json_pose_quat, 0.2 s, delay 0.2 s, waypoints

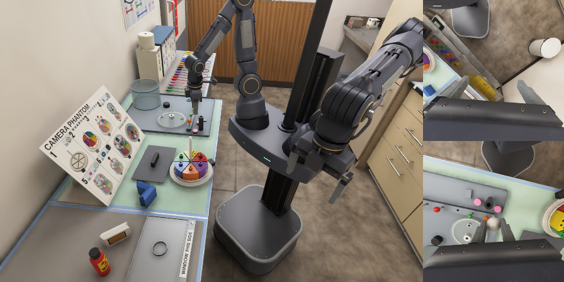R 257 -337 133, 0 -1 -100, 47 88 -1, 30. L 396 323 307, 0 0 -100, 0 100 0, 110. Base. Camera 854 459 758, -52 -58 -63, -76 64 4
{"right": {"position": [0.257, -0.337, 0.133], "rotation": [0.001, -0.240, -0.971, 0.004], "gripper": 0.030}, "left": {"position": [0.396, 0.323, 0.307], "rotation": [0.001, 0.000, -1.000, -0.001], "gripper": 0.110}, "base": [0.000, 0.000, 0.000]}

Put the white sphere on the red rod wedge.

{"right": {"position": [0.349, -0.180, 0.163], "rotation": [-0.002, 0.080, -0.997, 0.001], "gripper": 0.000}, "left": {"position": [0.397, 0.323, 0.307]}, "base": [-0.001, 0.000, 0.000]}
